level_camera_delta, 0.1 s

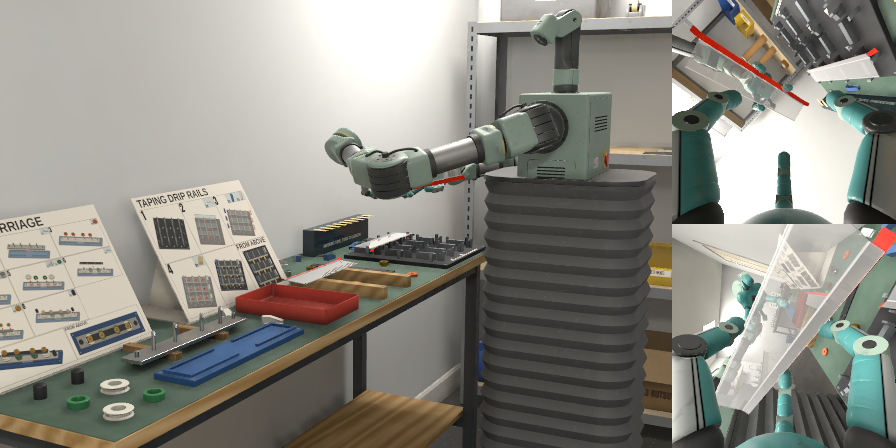R 229 294 2587, -61 7 -79, 23 97 -10, 87, tips 0 -56 147, 42 25 147, -41 26 147. L 128 256 2438, 47 39 79, -38 90 -22, 105, tips 0 61 147, 53 -30 147, -53 -30 147. Base. Camera 505, 0 16 99, 100 0 0

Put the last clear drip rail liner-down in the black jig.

R506519513511519468486t500505500i498498500m503497500 L465529448488529526501t500500500i500500500m500499500 B500500500
